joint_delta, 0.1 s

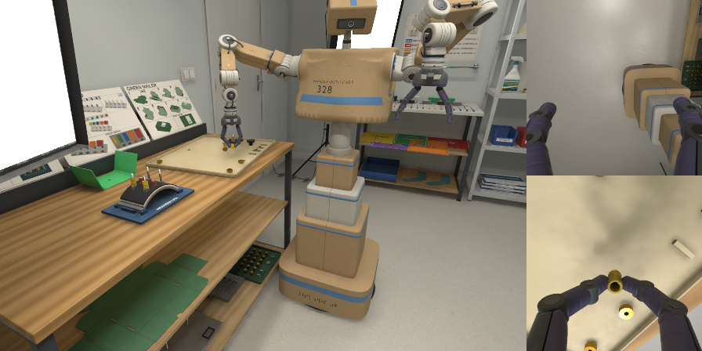R joints -36 118 6 122 -50 1 4, 269 -457 72, 1 0 -100, -64 77 0, 10, tips 0 -13 145, 0 14 146. L joints 144 35 -134 100 -75 39 -126, 389 332 285, 0 0 -100, 0 -100 0, 126, tips 0 75 146, 0 -74 147. Torso joints 500. Base. Camera 1462 299 485, -83 -41 -38, -44 90 -2

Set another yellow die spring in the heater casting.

R620525486505437591505490t500512495i500482492 L500500500499500500500500
